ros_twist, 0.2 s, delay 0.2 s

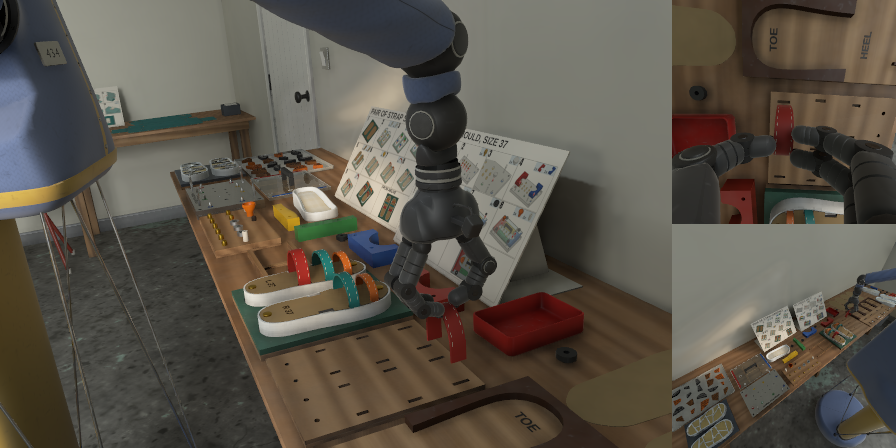R 752 -411 91, 0 -1 -100, -96 -27 0, 17, tips 0 -21 158, 15 18 161, -15 18 160. Base. Camera 589 -1138 474, 3 95 -32, 99 -6 -9

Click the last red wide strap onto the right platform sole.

twist: {linear: {x: -0.136, y: 0.150, z: 0.087}, angular: {x: 0.00, y: 0.00, z: 0.00}}
gripper: {position: 0.002}
thumb: {thumb_x: 0.000, thumb_y: 0.000, thumb_z: 0.000}
index: {index_x: 0.000, index_y: 0.000, index_z: 0.000}
middle: {middle_x: 0.000, middle_y: 0.000, middle_z: 0.000}
cmd_vel: {linear: {x: 0.000, y: 0.000}, angular: {z: 0.00}}
